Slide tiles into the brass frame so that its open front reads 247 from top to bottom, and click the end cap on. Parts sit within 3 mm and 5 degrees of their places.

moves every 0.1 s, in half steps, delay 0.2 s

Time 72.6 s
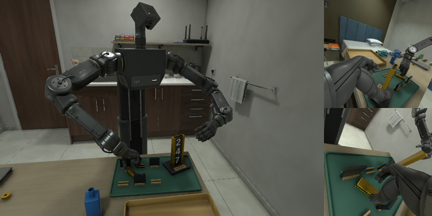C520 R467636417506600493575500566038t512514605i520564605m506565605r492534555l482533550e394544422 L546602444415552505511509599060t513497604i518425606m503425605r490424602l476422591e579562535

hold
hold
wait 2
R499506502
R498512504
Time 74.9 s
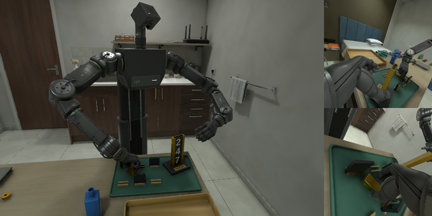C520 R467640417508599492572500569021t513523604i520557605m505556605r492534550l483533545e396548423 L546602444415552505511509599060t513497604i518425606m503425605r490424602l476422591e579562535

R547382518500568500500e477430497
R554392522501572498500
R566400525501576498500r499501499l500501499
R575406526501578498500
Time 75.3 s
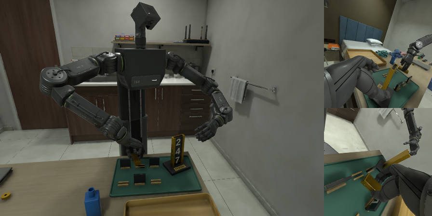C520 R472621419503599489589502545020t512524604i520557605m505556605r492534548l482533544e390535422 L546602444415552505511509599060t513497604i518425606m503425605r490424602l476422591e579562535

R585410527501582498500
R607410529499594497500
R629414534497606496500e653532454
R647434539497612496500e711520455
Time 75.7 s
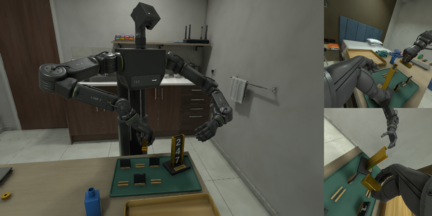C520 R484604423498599489600502501020t512524604i520557605m505557605r491535548l482534543e392533420 L546602444415552505511509599060t513497604i518425606m503425605r490424602l476422591e579562535

R650458545499610497500e755464471
R633492543499598497500e758410500
R607516533496584500500e732388532 Le498500499
R565522518496560500500e658412538
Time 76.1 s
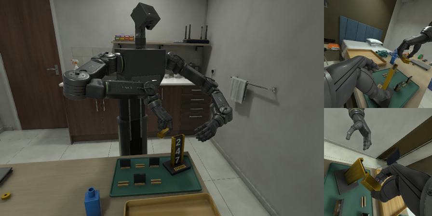C520 R507593429493599493581502442020t512524604i520557605m505557605r491535548l482534543e423536413 L546602444415552505511509599060t513497604i518425606m503425605r490424602l476422591e579562535

R534516509496536498500e593456533
R510508503499516497500e537480515
Re514496507
R498498499500502500500 Le498498499
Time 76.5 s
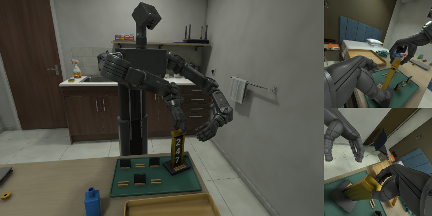C520 R522595434490599494552500415020t512524604i520557605m505557605r491535548l482534543e455521418 L547602444415552505511509599060t513497604i518425606m503425605r490424602l476422591e579562536

hold
hold
R496500503
hold
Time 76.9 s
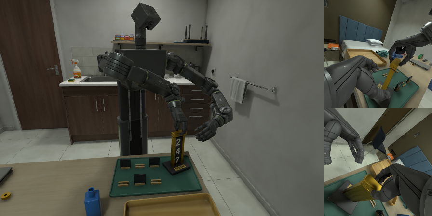C520 R522596434491599494550500413020t512524604i520557605m505557605r491535548l482534543e457519419 L546602444415552505511509599060t513497604i518425606m503425605r490424602l476422591e579562536

Rt502516496r500501499l500501500
R496500500
R496500500
L497498501
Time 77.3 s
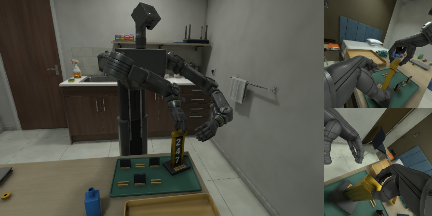C520 R522596434490599494550500413021t512523604i520556605m505556605r491535547l482535543e457519419 L546602444415552505511509599060t513497604i518425606m503425605r490424602l476422591e579562536

R496498500
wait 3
R496500503
R495500502499500497500e498494499
Re500488500
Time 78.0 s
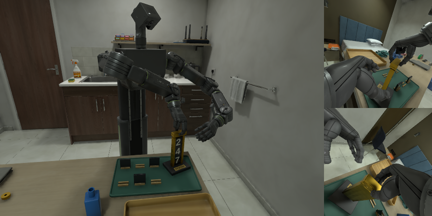C520 R522596434490599494550500413021t512523604i520556605m505556605r491536547l482535543e457519419 L546602444415552505511509599060t513497604i518425606m503425605r490424602l476422591e579562536

R495500502499498497500e502484501
R495502502e505484503
R496504503e507484504
R497508501e513484509
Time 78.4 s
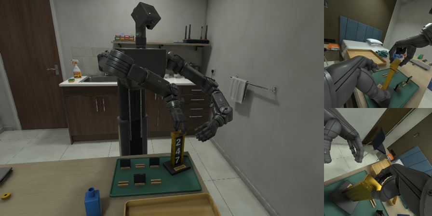C520 R522596434492599494550499414021t512523604i520556605m505556605r491536547l482535543e457518419 L546602444415552505511509599060t513497604i518425606m503425605r490424602l476422591e579562535

R497510501e513488509
R497510501e507496504
R497508501e505500503
hold
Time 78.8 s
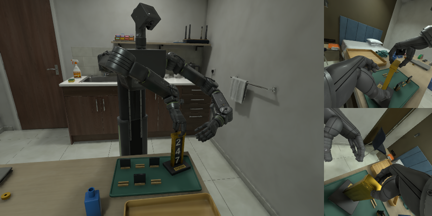C520 R522598434492599494550499414021t512523604i520556605m505556605r491536547l482535543e459515421 L546602444415552505511509599060t513497604i518425606m503425605r490424602l476422591e579562536

hold
hold
hold
R497500501t502512496i500494498m500494498
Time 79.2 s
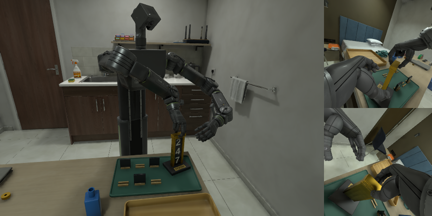C520 R522599434492599494550499414021t512523604i520557605m506557605r491536547l482535543e460515421 L546602444415552505511509599060t513497604i518425606m503425605r490424602l476422591e579562536

R497498501t501504499i500498499m500498499
Rt500499500i500501500m500501500
R497496501501500498500t500499500i500501500m500501500
R497488501503500495500t500499500i500502500m500502500
R496476498506500489500t500498500i500503500m500502500
R498464490509500482500t500495500i500505500m500504500r500499501l500499501
R502460483513500480500i500503500l500500502
R507476474514500478500t501497500r500499505l500499503
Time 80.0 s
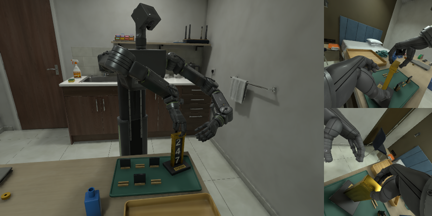C520 R522596434495600496550499414027t512520604i520560605m506560605r491536547l482535543e456513419 L546602444415552505511509599060t513497604i518425606m503425605r490424602l476422591e579562536

R509498471514500478500r500499504l501497504
R506514476512500481500l501498504
R503518486509500487500r500499503l500500502
R501518494l500500502
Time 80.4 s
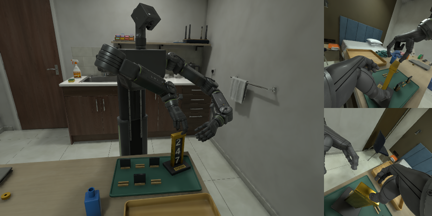C520 R523593431507600503550500414033t512517604i520562605m506562605r491534551l482534546e450514417 L546602444415552505511509599060t513497604i518425606m503425605r490424602l476422591e579562536

R498520499e503512499
R498520499r500500502
R498528499l501500501
R499532497
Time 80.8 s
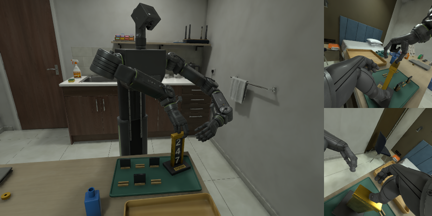C520 R524596429512599508550500414033t513516604i520562605m506562605r492533554l482533549e447517416 L546602444415552505511509599060t513497604i518425606m503425605r490424602l476422591e579562536

R497538496
R498540495
R498542495
Rt500499502
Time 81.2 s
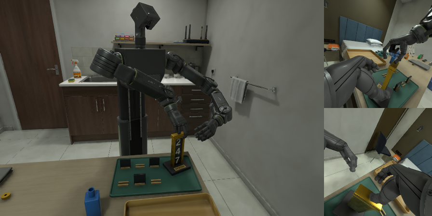C520 R524596429512599508551501414033t512517603i520562605m506562605r492533555l482533550e447517416 L545602445415552505511509599060t513497604i518425606m503425605r490424602l476422591e579562535

hold
R500536496t500499503
R499530497
R498520499t500499503
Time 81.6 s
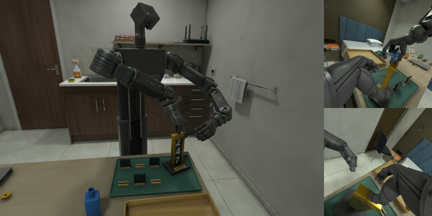C520 R524596429512599509551502414033t513516603i520562605m506562605r492533555l482533550e447517415 L545602445415552505511509599060t513497604i518425606m503425605r490424602l476422591e579562535

R497506501
R497488505t500499502e504490502
R496466507e501478503
R494446515e496466503
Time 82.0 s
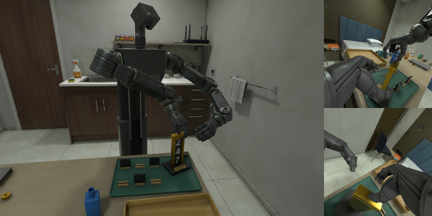C520 R524596428511599509550502414033t513516605i520562605m506562605r492533555l482533550e447517415 L546602444415552505511509599060t513497604i518425606m503425605r490424602l476422591e579562535

R494434520t500501499e494462503
R493442521e495464504
R495456518e497470505
R497472510t500500499
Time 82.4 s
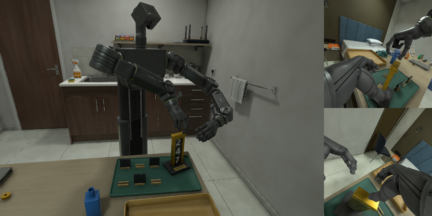C520 R524589430512599508550500414034t513516606i520562605m506562605r492533555l482533550e446512416 L546602444415552505511509599060t513497604i518425606m503425605r490424602l476422591e579562536

R499486506
R498494504
hold
R496498503
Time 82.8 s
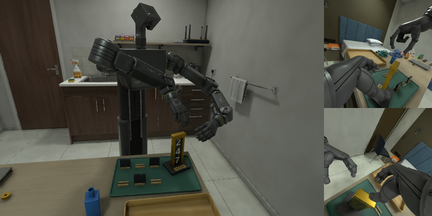C520 R524583432512599507550500414033t513517605i520562605m506562605r492533555l482533550e445508417 L546602444415552505511509599060t513497604i518425606m503425605r490424602l476422591e579562536

hold
hold
hold
hold
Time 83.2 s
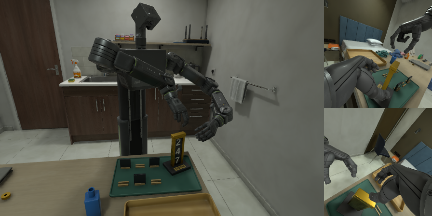C520 R524583432512599507550500414033t513517604i520562605m506562605r492533555l482533550e445508417 L546602444415552505511509599060t513497604i518425606m503425605r490424602l476422591e579562536

R499500502
hold
hold
hold
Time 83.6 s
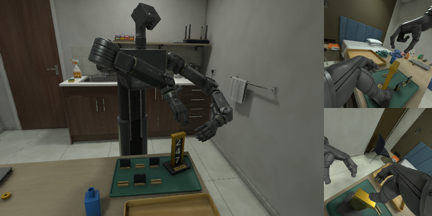C520 R524583432512599507550500414033t513517604i520562605m506562605r492533555l482533550e445508417 L546602444415552505511509599060t513497604i518425606m503425605r490424602l476422591e579562536

hold
hold
hold
hold
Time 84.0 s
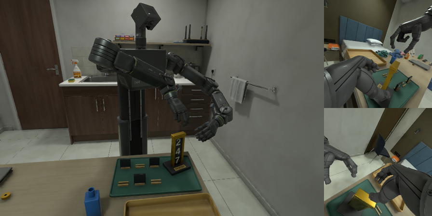C520 R524583432512599507550500414033t513517604i520562605m506562605r492533555l482533550e446508417 L546602444415552505511509599060t513497604i518425606m503425605r490424602l476422591e579562536

done
